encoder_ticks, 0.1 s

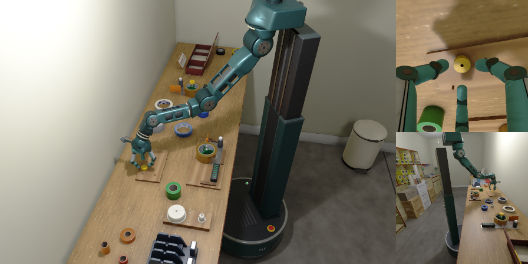R joints -4 37 51 18 -52 152, 639 61 62, 0 0 -100, -91 -42 0, 48, tips 0 -32 153, 28 16 153, -28 16 153. Torso joints 811. Base. Camera 739 1264 1290, -22 -72 -66, -96 29 1
2008,2474,2626,2249,1462,3778,48,0,-32,153,28,16,153,-28,16,153,811,0,0,2048

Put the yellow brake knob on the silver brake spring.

2009,2492,2541,2268,1525,3748,48,0,-32,153,28,16,153,-28,16,153,811,0,0,2048
